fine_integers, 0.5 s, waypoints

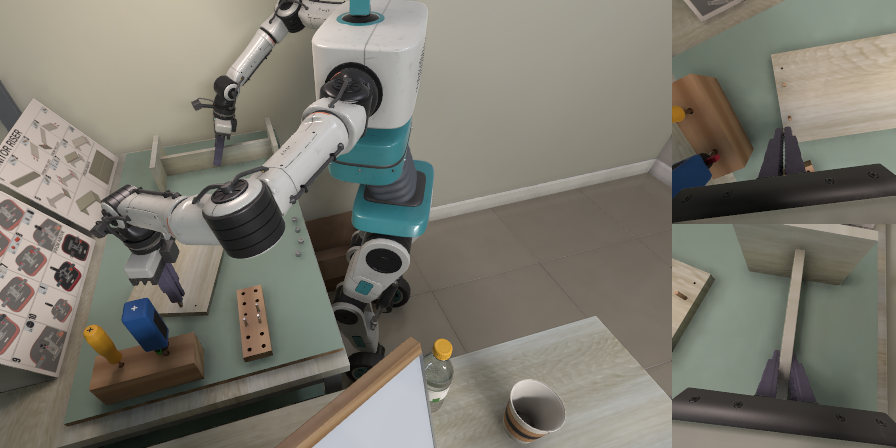R 596 -104 799, 30 17 -94, 50 -87 0, 16. L 384 474 855, -1 0 -100, 25 -97 0, 5. Base. Camera -105 863 1534, 20 -69 -69, -97 -25 -4
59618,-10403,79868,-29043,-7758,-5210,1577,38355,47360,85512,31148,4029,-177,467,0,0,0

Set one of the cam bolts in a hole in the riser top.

59701,-10399,79827,-29005,-7735,-5252,0,50416,49312,84359,31191,4025,57,10,-3,0,-4
